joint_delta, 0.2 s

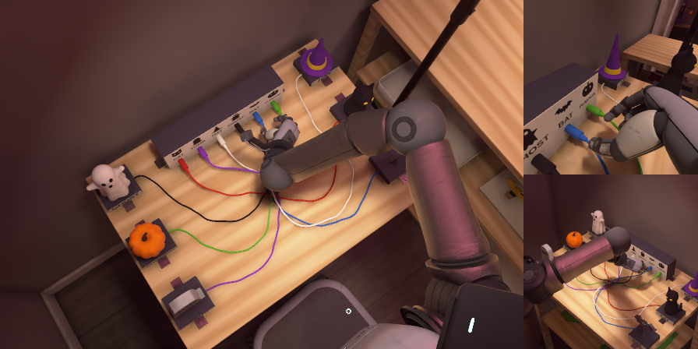R joints 108 26 36 101 50 75 13, 571 -195 78, 65 2 -76, 3 -100 0, 15, tips 12 20 105, 12 60 106, 6 36 58, -8 34 53. Torso joints 763. Base. Camera 270 95 1064, 21 -19 -96, -63 -77 1

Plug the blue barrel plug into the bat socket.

R580533503621524555514502t500498500i500502500m500499502r500500501 B500500500
